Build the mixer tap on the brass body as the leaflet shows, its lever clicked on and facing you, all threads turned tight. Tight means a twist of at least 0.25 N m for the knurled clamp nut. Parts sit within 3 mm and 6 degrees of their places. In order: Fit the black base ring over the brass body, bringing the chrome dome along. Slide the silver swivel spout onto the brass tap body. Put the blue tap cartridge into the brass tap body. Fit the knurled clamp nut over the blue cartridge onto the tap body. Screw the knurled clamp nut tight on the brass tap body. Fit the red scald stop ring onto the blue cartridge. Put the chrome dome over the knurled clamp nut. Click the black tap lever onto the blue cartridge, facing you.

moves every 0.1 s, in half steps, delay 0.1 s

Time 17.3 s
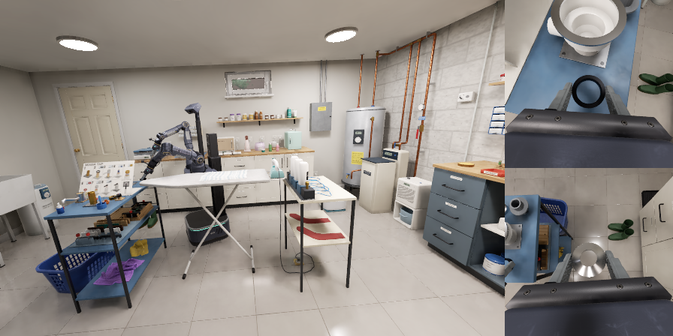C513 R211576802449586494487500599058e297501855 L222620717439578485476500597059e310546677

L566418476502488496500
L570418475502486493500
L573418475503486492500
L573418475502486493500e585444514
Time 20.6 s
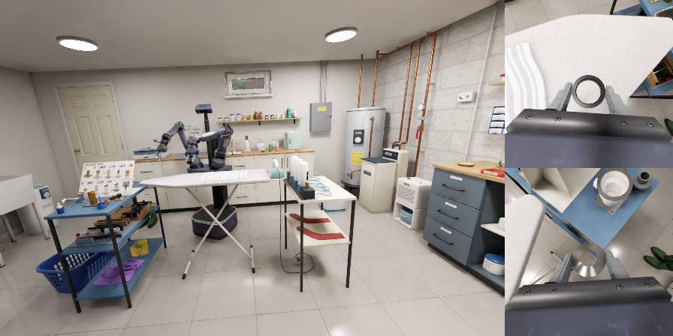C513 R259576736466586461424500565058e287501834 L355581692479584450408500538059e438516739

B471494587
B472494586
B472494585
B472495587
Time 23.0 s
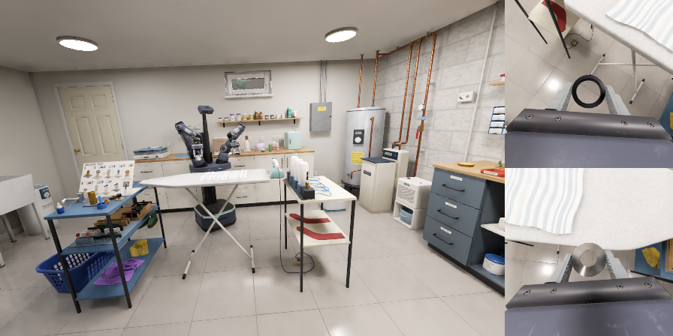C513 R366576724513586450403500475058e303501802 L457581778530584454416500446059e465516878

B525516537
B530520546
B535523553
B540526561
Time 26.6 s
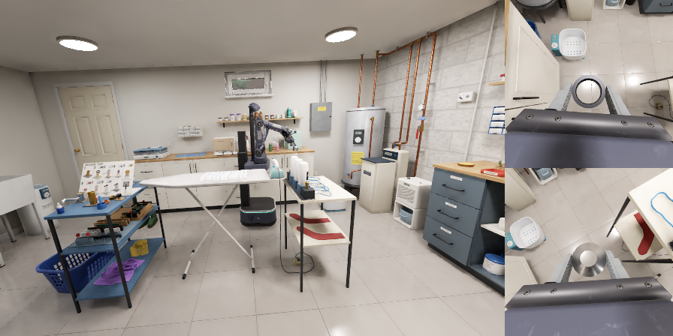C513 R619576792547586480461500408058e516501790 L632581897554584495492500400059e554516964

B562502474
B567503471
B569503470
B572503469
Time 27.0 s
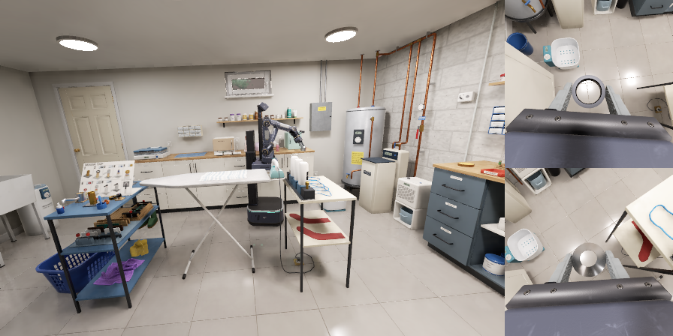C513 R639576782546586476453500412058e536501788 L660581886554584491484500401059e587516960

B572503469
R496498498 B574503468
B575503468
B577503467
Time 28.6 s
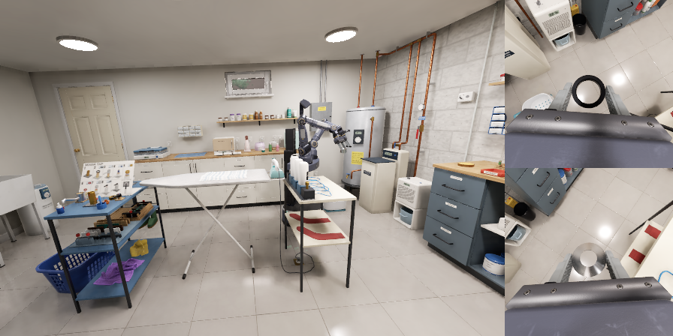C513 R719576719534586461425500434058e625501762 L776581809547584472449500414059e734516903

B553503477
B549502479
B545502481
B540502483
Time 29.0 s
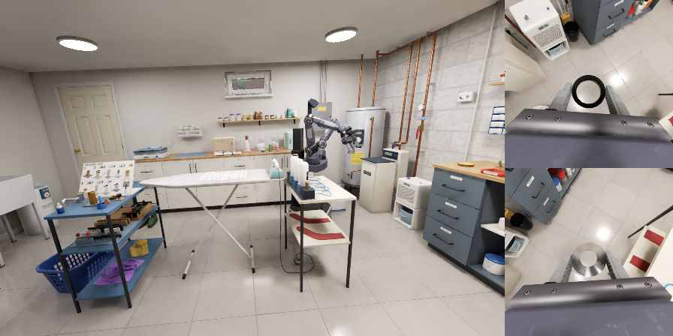C513 R732576704531586459420500440058e643501752 L795581789545584469443500418059e763516883

B535502485
B530502487
B525502489
B520501491
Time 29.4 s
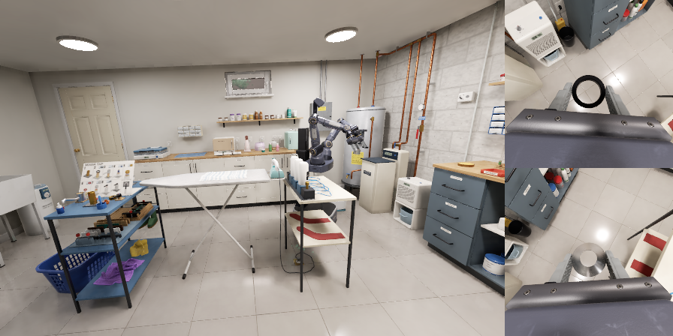C513 R737576696530586458418500443058e649501747 L804581778544584468440500420059e774515875

B515501494
B510500496
hold
hold
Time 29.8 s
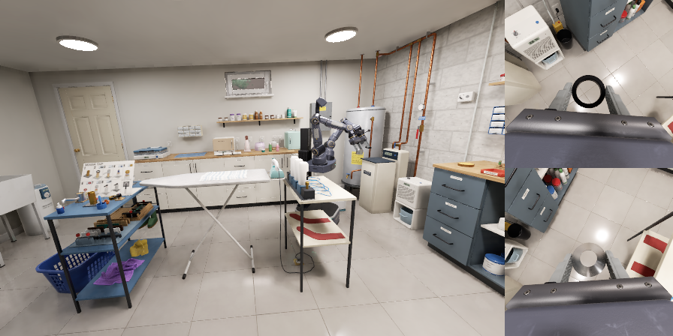C513 R740576692529586457417500444058e654501744 L808581773543584467439500421059e781515870

hold
hold
hold
hold
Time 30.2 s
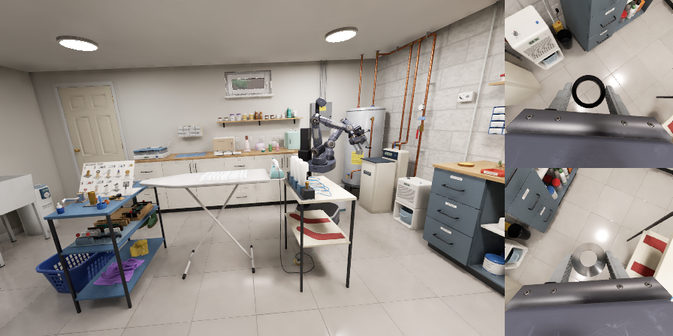C513 R740576692529586457417500444058e654501744 L808581773543584467439500421059e781516869

hold
hold
B504502497
B511504491
B520508485
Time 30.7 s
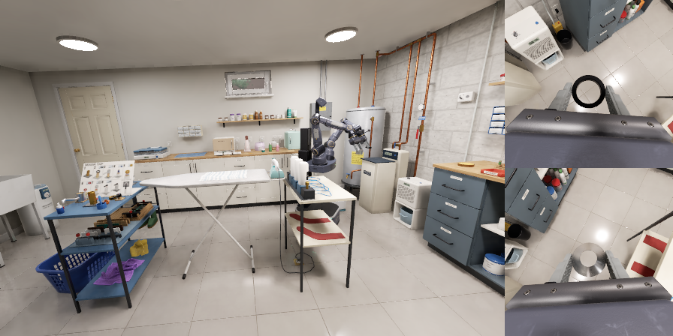C513 R740576691529586457417500445058e654501744 L808581772543584466438500421059e782516869

B527511479
B535514473
B542516467
B549518462
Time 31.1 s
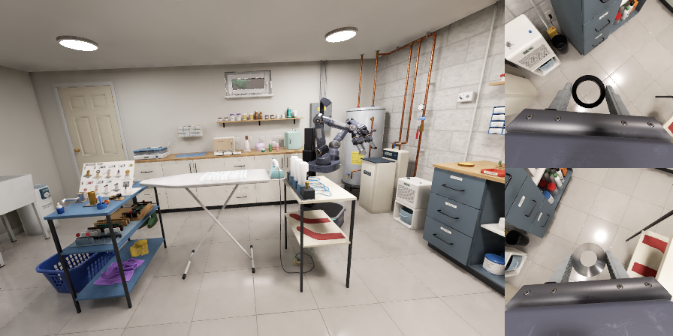C513 R744576684526586455413500450058e661501743 L818581761541584464433500425059e796516860

B554520458
B559522454
B564523451
B565524450
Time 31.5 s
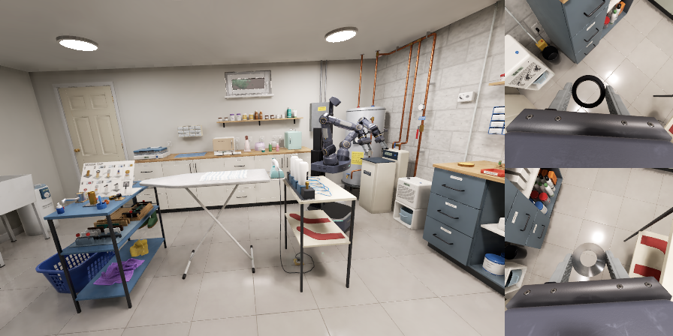C513 R751576671520586452408500462058e675501740 L833581737536584459424500435059e823516840

B567524448
B569525446
B567524448
B568525447
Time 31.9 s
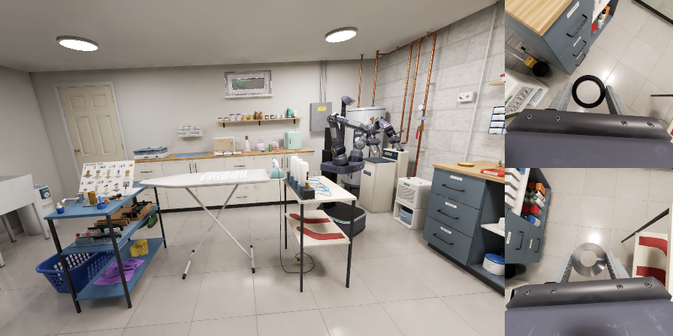C513 R756576653512586450403500476058e692501733 L848581706529584454415500447059e853516810

B564524451
B561522453
B557521456
B552519459
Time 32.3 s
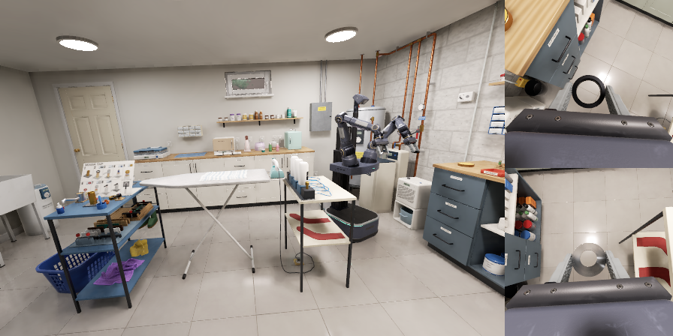C513 R759576635504586449400500492058e710501723 L858581672521584450408500461059e883516769

B546518464
B539515469
B533513475
B525510481
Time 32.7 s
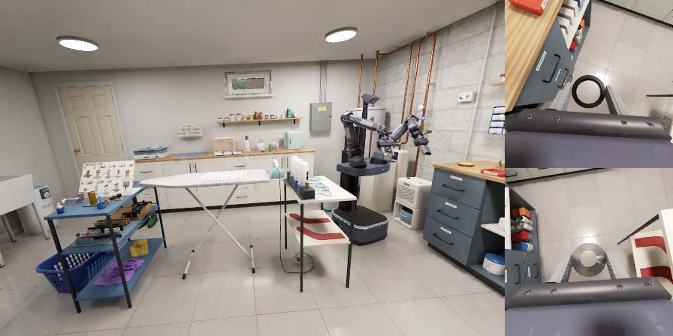C513 R759576625500586448400500501058e717501718 L861581654517584448405500469059e893515750

B516506488
B507503494
B503501497
B505501497
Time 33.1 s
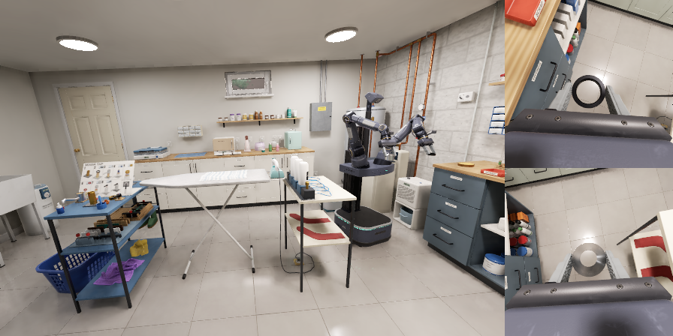C513 R759576621498586448400500504058e721501714 L862581647515584448404500472059e898515740

B510501495
B515502493
B519503490
B524503487
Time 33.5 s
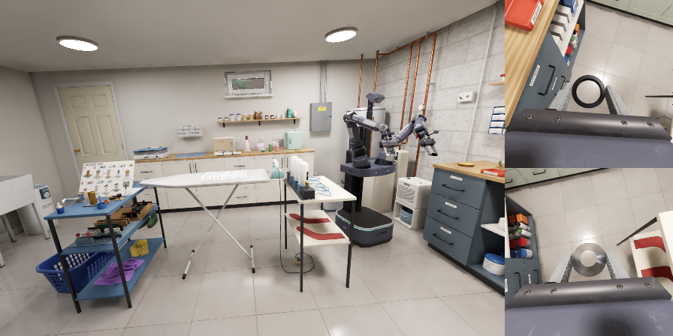C513 R759576616497586448400500506058e723501710 L862581640514584447403500474059e900516732

B528503485
B533504482
B538505480
B542505477
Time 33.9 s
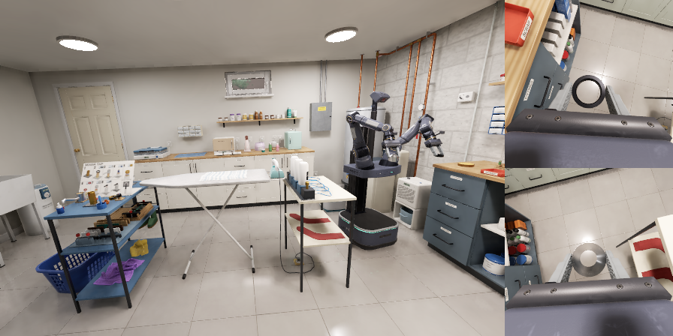C513 R758576608495586449401500510058e725501704 L862581627512584447402500478059e903516720

B546505476
B550506473
B552506472
B555506470
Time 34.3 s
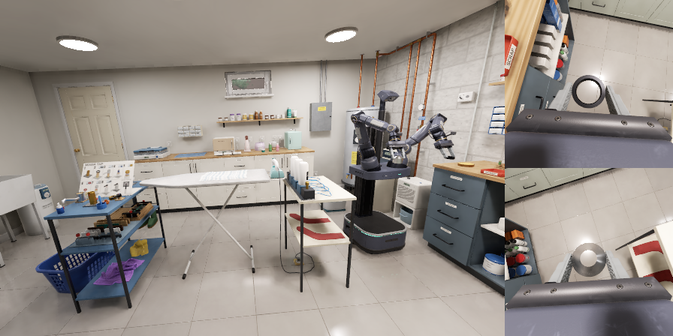C513 R755576592491586449402500517058e729501691 L860581603508584446401500485059e908516694

B559507468
B564507466
B566507465
B567507464
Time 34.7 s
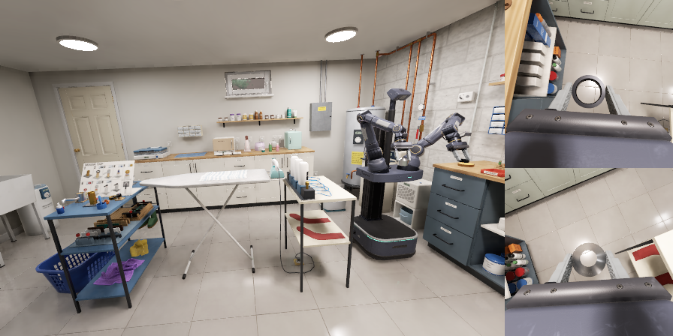C513 R750576573486586450404500527058e733501675 L856581574503584445400500495059e912516661

B569508463
B573508461
B572508461
B575507459
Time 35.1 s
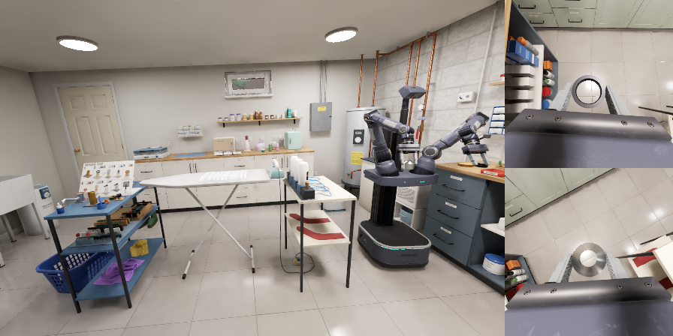C513 R742576551481586452407500537058e736501654 L847581541497584446400500506059e912516621

B577508458
B578508459
B576508460
B578508459
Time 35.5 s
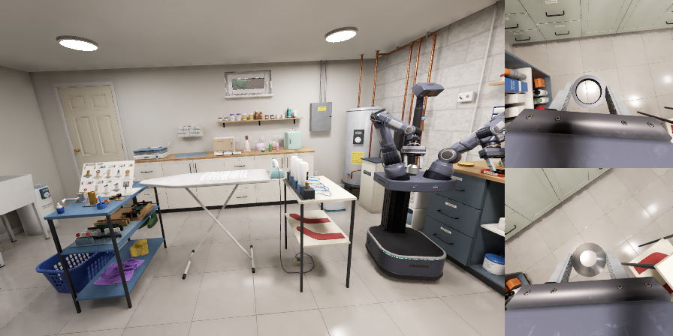C513 R728576526475586455413500549058e737501626 L831581501489584447402500519059e905516568

B578508458
B577508459
B578508458
B577508459
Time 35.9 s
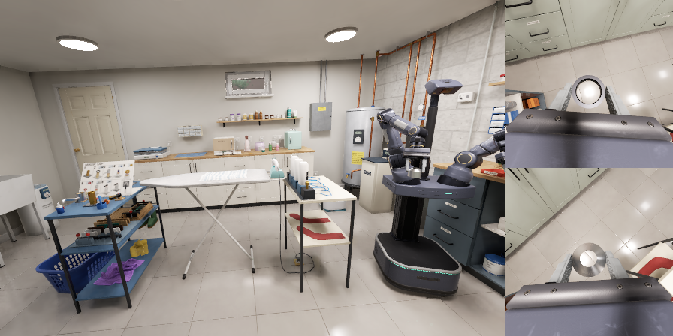C513 R715576508470586458419500558058e735501609 L815581472484584448405500530059e898516536

B573507460
B571507461
B570508462
B568508464
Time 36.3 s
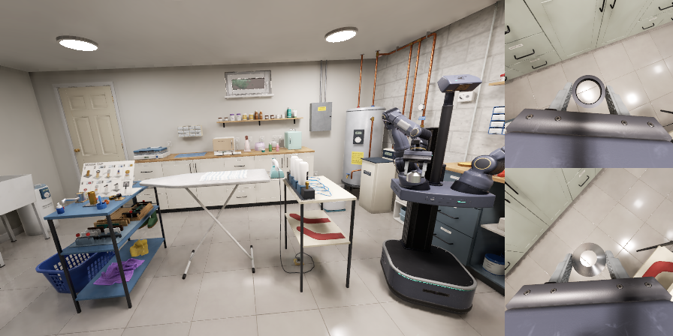C513 R698576489465586462426500568058e730501588 L793581443478584450409500541059e883516495

B566507465
B565507466
B561507467
B558506469
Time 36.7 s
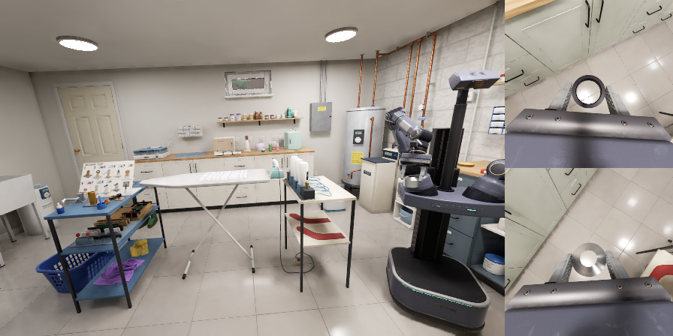C513 R682576474462586466433500575058e724501569 L772581418473584453413500550059e866516461

B555506470
B550506473
B547506474
B544505477
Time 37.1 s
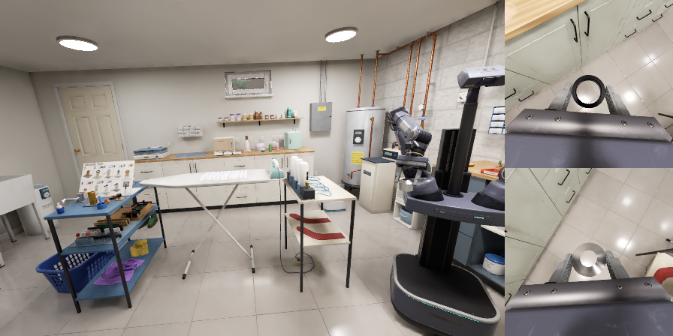C513 R668576464459586469440500580058e717501554 L753581400469584455418500557059e849516434

B539505480
B535504481
B530504483
B525503486
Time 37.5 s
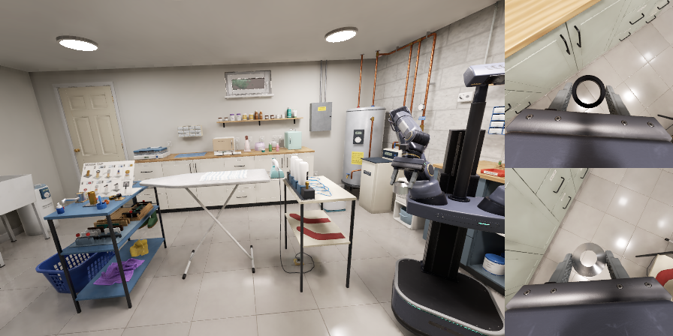C513 R656576456457586472445500584058e710501542 L737581387466584457422500562059e833515412

B522503489
B517502491
B513502493
B507501496
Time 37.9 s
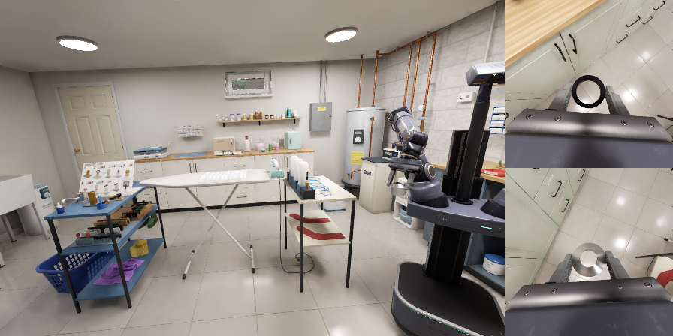C513 R651576454456586473448500585058e708501538 L730581382465584458424500564059e828515405

hold
B503500498
B508499494
B514498490
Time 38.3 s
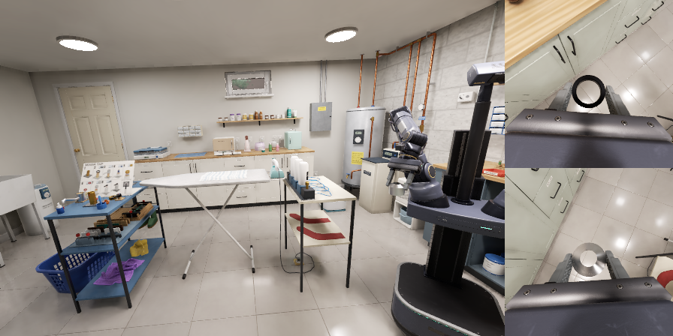C513 R650576454456586473448500586058e707501537 L728581382464584458424500565059e826515403

B519498487
B525498483
B530497479
B535496476
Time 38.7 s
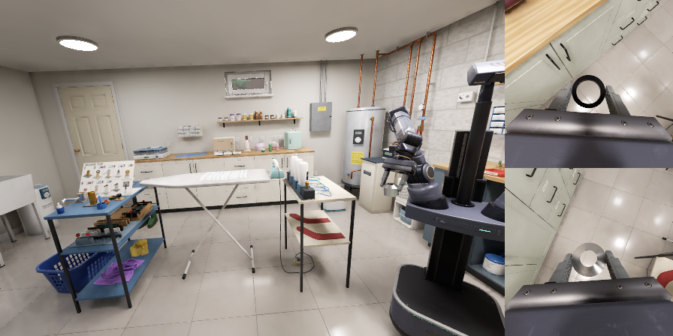C513 R642576453455586475452500588058e703501534 L717581378463584460427500568059e817516396

B539496473
B545495469
B549494465
B553493463
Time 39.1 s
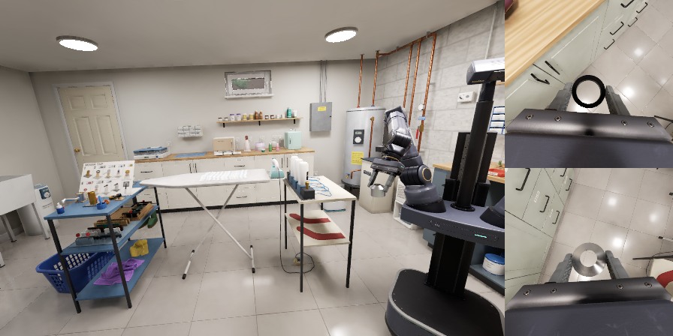C513 R626576452453586479460500591058e694501528 L694581371459584463433500574059e797516382

B556493460
B560493458
B562492456
B566491454
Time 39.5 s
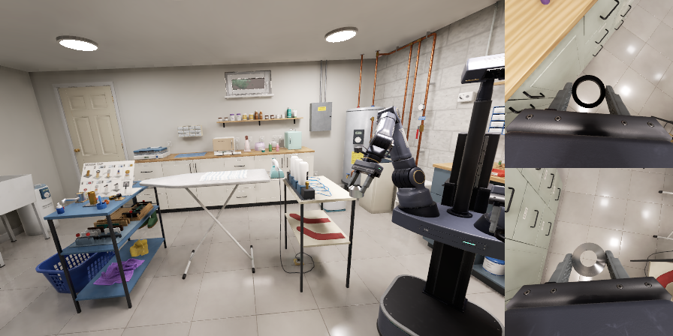C513 R603576454451586485471500596058e681501522 L662581366456584468442500582059e765516365

B570491451
B572491450
B573490449
B574490448
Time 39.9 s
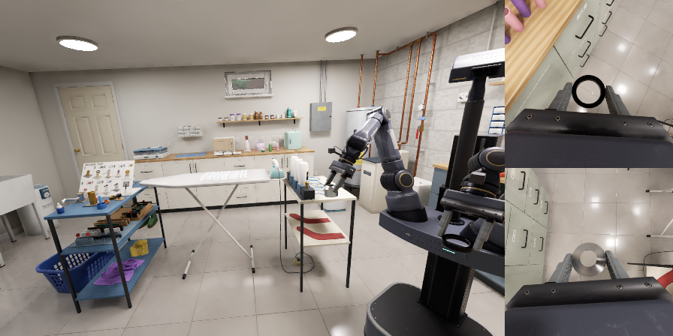C513 R577576460449586492485500599058e663501516 L622581364452584475454500589059e725516348

B575490446
B577489445
B576489447
B576490447
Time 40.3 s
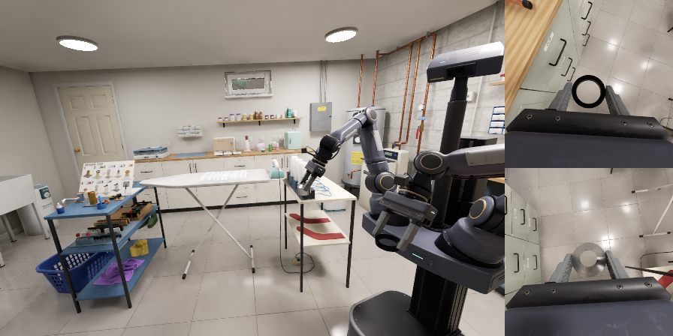C513 R546576473448586501502500600058e638501513 L573581370448584484471500596059e666516336

B575490447
B575490447
B572490450
B570491451
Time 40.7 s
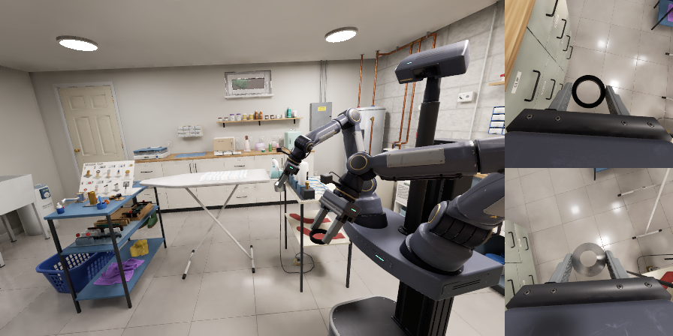C513 R523577486449586508516500599058e623501513 L536581381446584491484500599059e630516334

B571491450
B567491453
B565491454
B560492457
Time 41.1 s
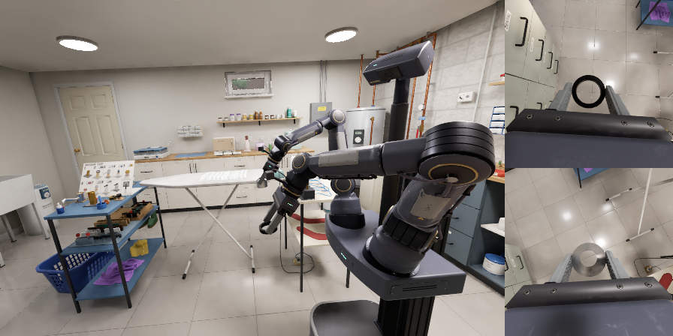C513 R500577505451586516531500595058e601501516 L496581399446584500500500600059e576516339

B558493459
B554494462
B551494465
B545495468
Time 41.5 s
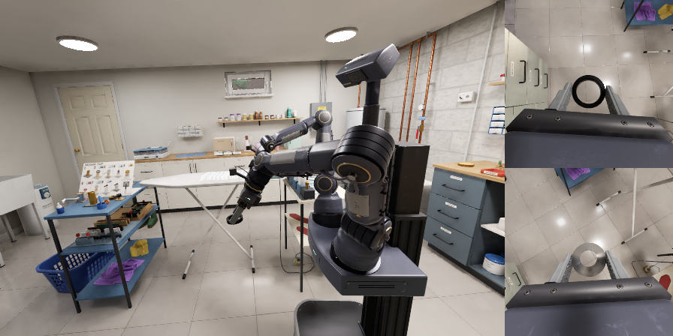C513 R487576519453586521541500591058e590501519 L473581414446584505510500600059e550515345

B542495471
B536496475
B531496478
B526497481
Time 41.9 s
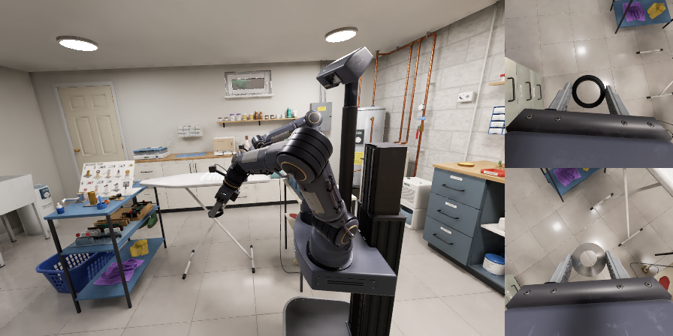C513 R477576532455586525548500588058e579501524 L455581428446584510518500598059e524515354

B521498485
B516499489
B510499493
B505500497
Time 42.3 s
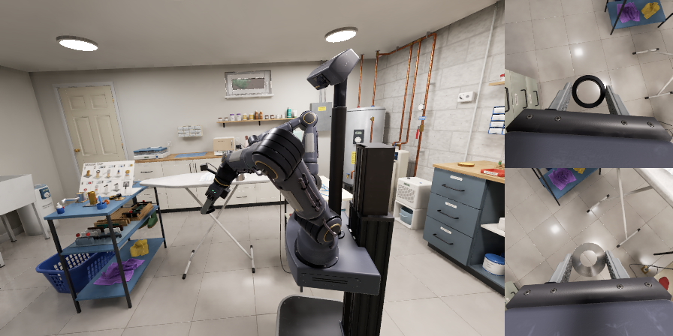C513 R473576538456586527552500586058e574501526 L446581436447584512522500598059e510515359

B503501499
B505503498
B510505496
B514507494
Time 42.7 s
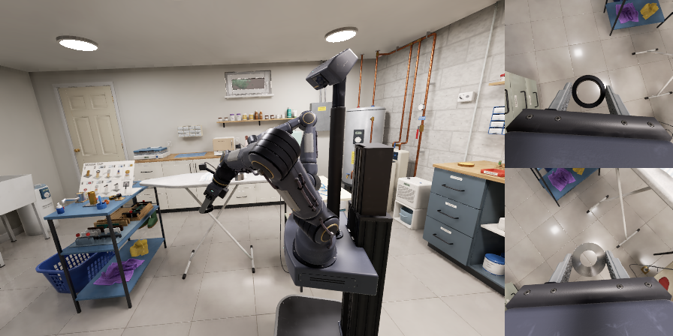C513 R472576538456586527552500585058e572501526 L444581436447584512523500597059e508515359

B519509492
B523511490
B528513488
B532515486
